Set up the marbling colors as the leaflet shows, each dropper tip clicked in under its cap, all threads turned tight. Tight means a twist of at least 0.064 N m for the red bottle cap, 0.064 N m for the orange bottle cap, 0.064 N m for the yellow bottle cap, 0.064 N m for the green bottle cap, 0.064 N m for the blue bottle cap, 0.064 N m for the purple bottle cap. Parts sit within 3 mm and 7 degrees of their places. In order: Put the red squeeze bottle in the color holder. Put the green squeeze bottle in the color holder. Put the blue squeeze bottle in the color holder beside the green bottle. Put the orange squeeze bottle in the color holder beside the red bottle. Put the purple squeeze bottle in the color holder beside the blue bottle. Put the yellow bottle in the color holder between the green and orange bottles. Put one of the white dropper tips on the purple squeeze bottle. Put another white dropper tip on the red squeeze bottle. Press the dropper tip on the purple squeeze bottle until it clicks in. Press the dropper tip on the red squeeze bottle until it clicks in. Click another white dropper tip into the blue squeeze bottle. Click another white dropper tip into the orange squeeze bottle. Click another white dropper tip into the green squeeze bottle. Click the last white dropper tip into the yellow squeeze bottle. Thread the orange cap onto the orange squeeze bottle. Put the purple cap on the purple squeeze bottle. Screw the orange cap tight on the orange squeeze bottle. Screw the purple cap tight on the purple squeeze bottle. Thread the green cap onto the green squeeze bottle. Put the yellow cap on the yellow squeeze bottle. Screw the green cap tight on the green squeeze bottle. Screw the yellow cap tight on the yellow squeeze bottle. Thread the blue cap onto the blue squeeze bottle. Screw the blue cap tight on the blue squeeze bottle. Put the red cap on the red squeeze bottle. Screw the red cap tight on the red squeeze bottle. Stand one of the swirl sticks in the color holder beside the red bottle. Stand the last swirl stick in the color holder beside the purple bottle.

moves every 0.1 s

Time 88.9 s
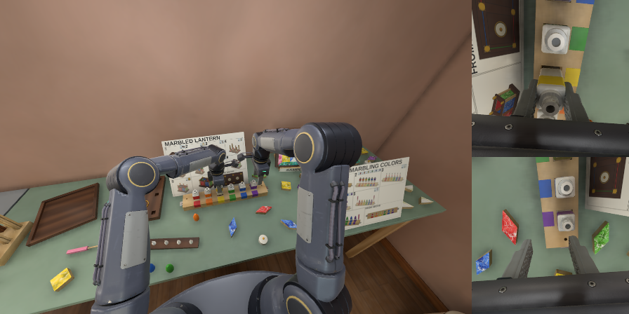C543 R527648372500600500479500598048e543547308 L480665370500600500520500402031e438574312

L500504499
L500504499
L499504499
L499505499
L499504499
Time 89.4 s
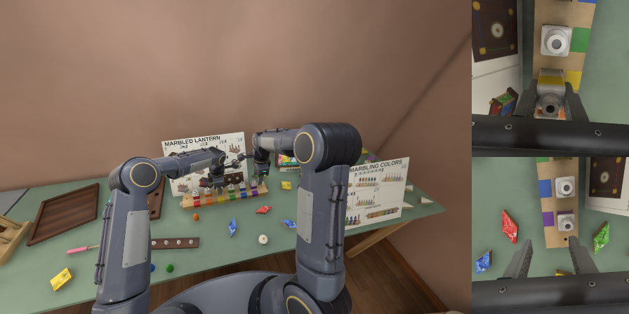C543 R527648372500600500479500598048e543547308 L480668370500600500520500402031e438575313

L500505499
L500504499
L499504499
L499504499
L499505499
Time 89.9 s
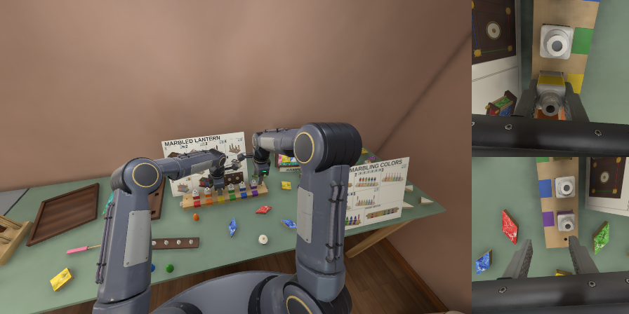C543 R527648372500600500479500598048e543547308 L480670370500600500520500402031e438576313

L499505499
L499505499
L499504499
hold
hold
R499499499 L499500499500500500517
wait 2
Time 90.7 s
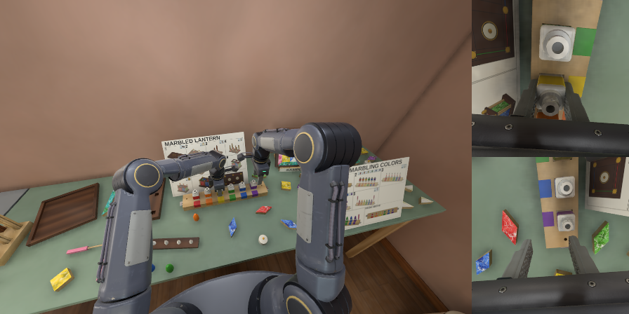C543 R527648372500600500479500598048e543547308 L479673370500600500520500402031e438578314

hold
hold
hold
hold
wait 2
L500486499
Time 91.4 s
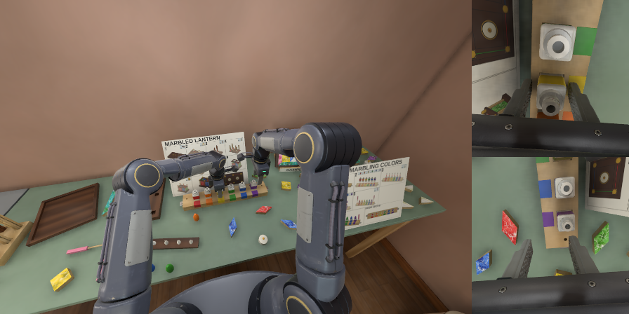C543 R527648372500600500479500598048e543547308 L479673370500600500520500402048e438578314

R498499497500501500481 L499473498
R491501491500503500500 L494463494
R481504483500507500500 L486460488
R470506475500511500500e481495491 L475464482500498500500
R461508468500514500500 L464472476500495500481
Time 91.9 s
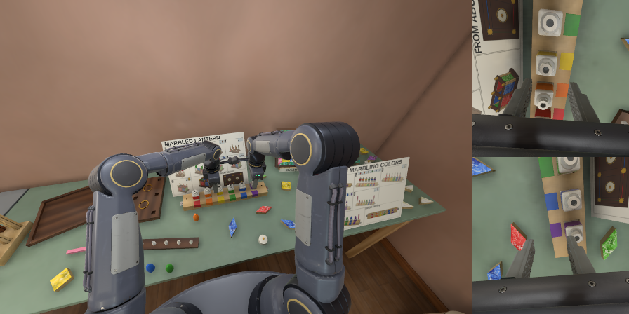C543 R519650366499600499489501599036e539545306 L474656366500600500521500402048e433567306

R456509464501515499500 L455484470500487500500
R454510461500516499500 L449493465500480500500
R454510461500517500500 L447501464500475500500
R454510461500517501500 L447505464499472500500
R454511460500517500500 L447509464499469500500
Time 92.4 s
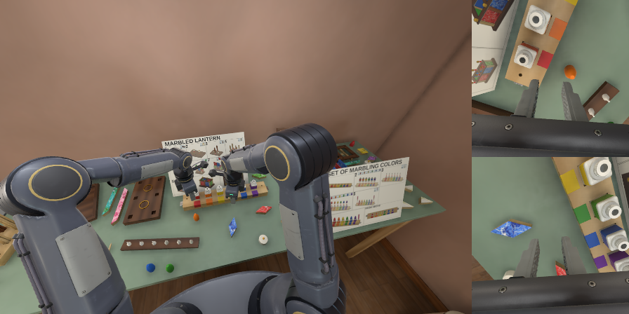C543 R496656347500600500518500598029e525543298 L448653350500600501555500416029e418554289

R454510461500517500500e464503481 L448511465499469500500
R454510461500517500500e463505479 L448512465500469500500
R455510461500517501500e465506478 L449512466500469501500
R454511460500517501500e465508477 L448512464500469501500
R455510462500517501500e466510476 L448512464500469500500
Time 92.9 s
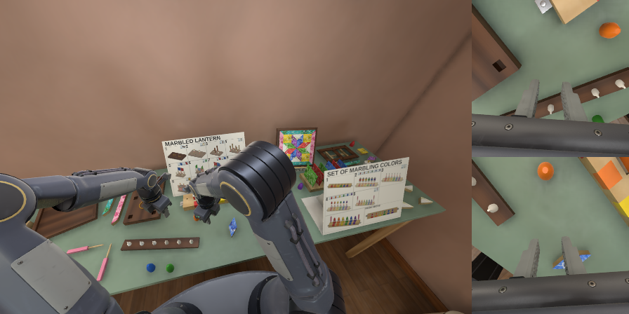C543 R474661329500600500545500589029e507546286 L423659334500600500589500454029e411548274

R459510465500516500500 L449511465500470500500
R463509468500514500500 L450510465499471500500
R471506474500511501500 L452508466499473500500
R480504482500507501500 L456507468500476500500
R491502491500504501500 L467505476500481501500
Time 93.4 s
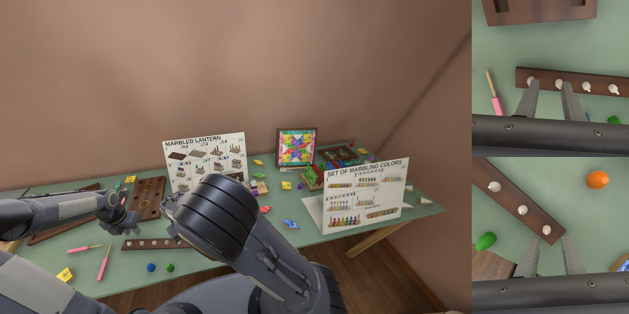C543 R454666313501600501566499575029e494551276 L395665315501600500600499508029e406547264

L478503483500487501500
R501499500 L490501492500494501500
L497500496
hold
L501499499500500500500
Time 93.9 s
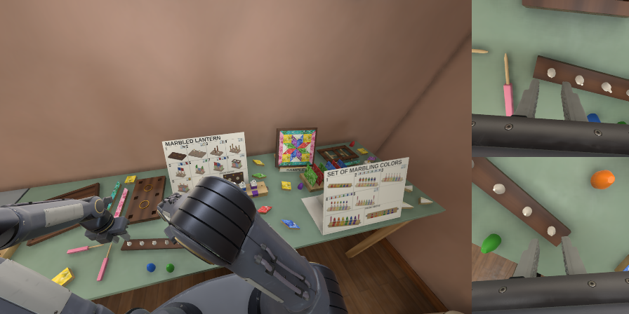C543 R453666312500600500567500574029e494551275 L388666310500600500598500521029e405547262

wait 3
R502499499 L502499500
R503499500 L503499500
hold
hold
R501500499
hold
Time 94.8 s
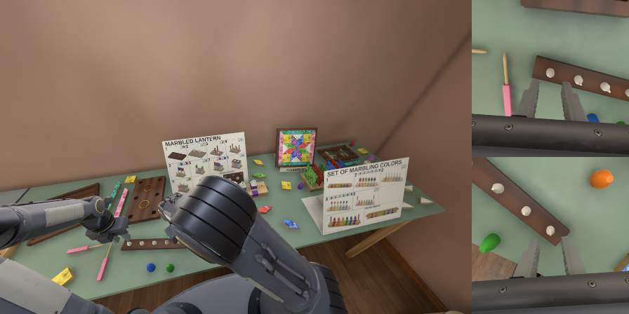C543 R454666312500600500567500574029e494551275 L389666310500600500598500521029e405547262

R501504499
R501512499
R501520500
R501525500
R501524499
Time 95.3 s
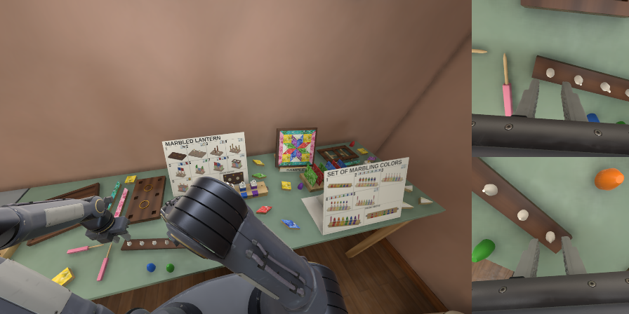C543 R454674312500600500567500574029e490555278 L389666310500600500598500521029e405547262

R502520499
R502512499
R501505499
hold
hold
R501500500500500500479
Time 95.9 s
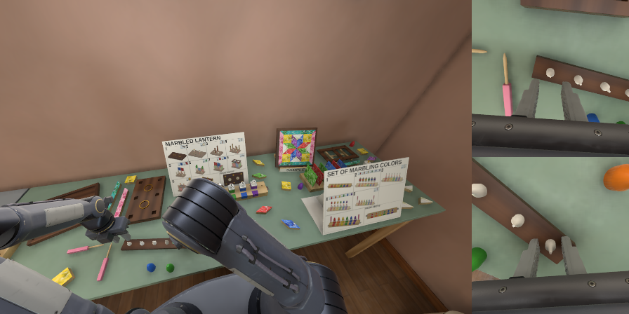C543 R454680312500600500567500574029e488558280 L389666310500600500598500521029e405547262

hold
hold
hold
hold
hold
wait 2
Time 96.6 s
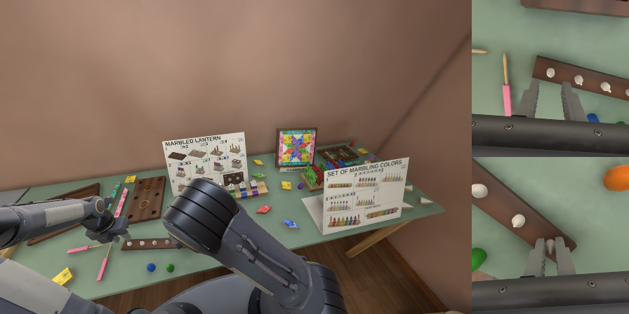C543 R454680312500600500567500574013e488558280 L389666310500600500598500521029e405547262

L501507500
L501516500
L501523500
L501525499
L501522499e490513513
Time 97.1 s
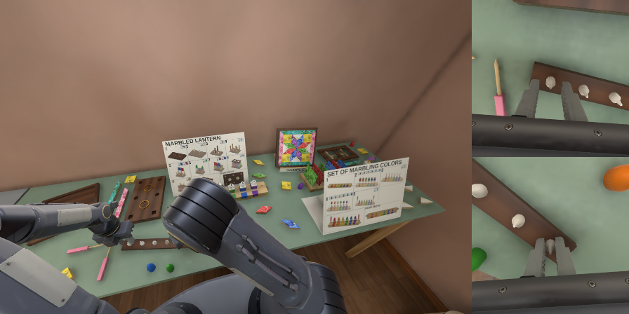C543 R454680312500600500567500574013e488558280 L389676310500600500598500521029e402551268

L501516499
L501508499
hold
hold
L502499500500500500479
hold
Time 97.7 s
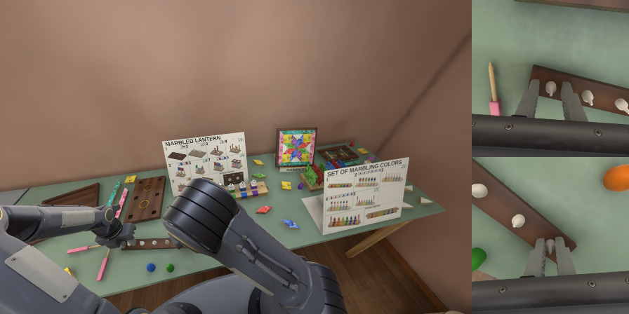C543 R454680312500600500567500574013e488558280 L389679310500600500598500521029e400554271

hold
hold
hold
hold
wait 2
R504487501 L501485500
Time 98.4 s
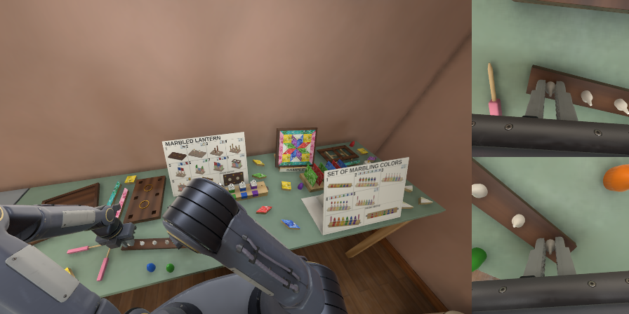C543 R454680312500600500567500574013e488558280 L389680310500600500598500521013e400554271

R508474506 L502471502
R520466517e523480501 L507462507
R533467529500502500500e528480508 L513465513
R542470537499508500500e529483513 L524478522
R545473542500515500500e528486514 L533493528
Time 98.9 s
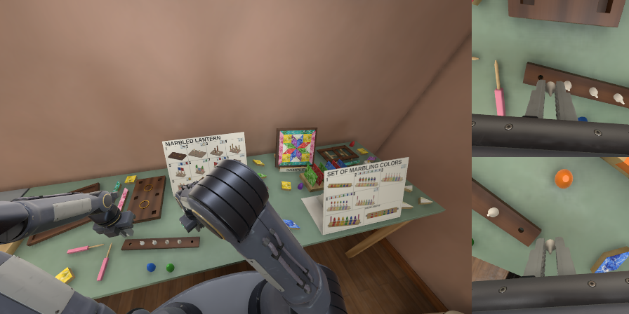C543 R466665324500600500571500571013e500549283 L394664317500600500598500521013e406547265

R546478542500521499500e523491514 L532504523
R547479543500526499500e520494514 L525508516
R547480543500529500500e517496514 L514505507
R547482543501530500500
R547484543501529500500
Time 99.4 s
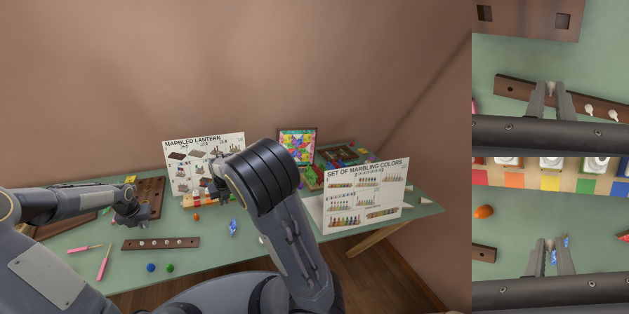C543 R490654346500600500595500531013e511545290 L404667324500600500598500521013e408549272

R548487544500528500500
R548491545500525500500
R548495545500523499500
R546501543500518499500e507516531 L501500499
R542506539501512500500e508518532
